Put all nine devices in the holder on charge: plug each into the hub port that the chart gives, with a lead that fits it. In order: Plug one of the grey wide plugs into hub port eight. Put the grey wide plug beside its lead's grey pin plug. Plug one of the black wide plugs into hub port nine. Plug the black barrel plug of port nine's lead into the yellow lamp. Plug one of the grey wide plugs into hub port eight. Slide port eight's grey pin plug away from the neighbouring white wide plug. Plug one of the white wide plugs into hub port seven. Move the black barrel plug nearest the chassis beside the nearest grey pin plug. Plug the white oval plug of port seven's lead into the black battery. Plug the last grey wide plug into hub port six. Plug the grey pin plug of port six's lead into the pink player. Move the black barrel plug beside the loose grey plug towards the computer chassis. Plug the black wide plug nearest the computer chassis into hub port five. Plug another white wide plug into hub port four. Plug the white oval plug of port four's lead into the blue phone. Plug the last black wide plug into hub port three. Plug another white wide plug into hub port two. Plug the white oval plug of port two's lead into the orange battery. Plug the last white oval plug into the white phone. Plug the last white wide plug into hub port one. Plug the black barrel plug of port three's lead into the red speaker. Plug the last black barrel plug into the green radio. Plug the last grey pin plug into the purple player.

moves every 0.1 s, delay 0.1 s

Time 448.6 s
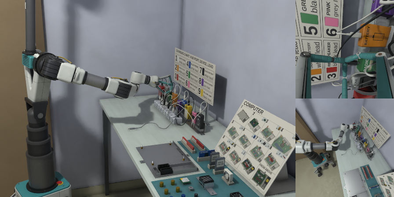C518 R551668823591528529463586534002t500496667i506503667m491505668e465641713

R498501499499499501500
R497501499498497504500
R496502498498496506500
R494502499497495508500
R493503499497495508500
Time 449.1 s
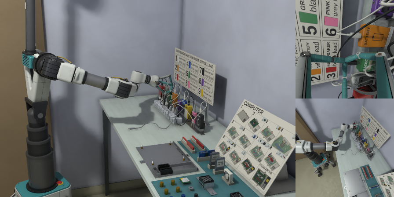C518 R551668822590531531459585532002t500496668i506503667m491505668e466640712

R494503499496495509500
R494504499496495509500t500505497i497499498m506498497
R495504499496494509500t500506497i496499497m507498496
R495506499497495507500
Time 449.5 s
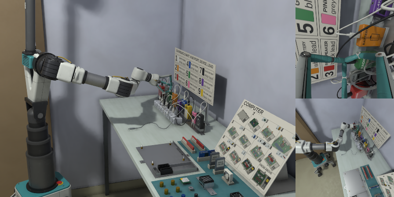C518 R549669822585541534450582527002t500496668i506503667m490504668e468637709

R497508499
R497510500
R497511501
R497512501i495499498m509498496
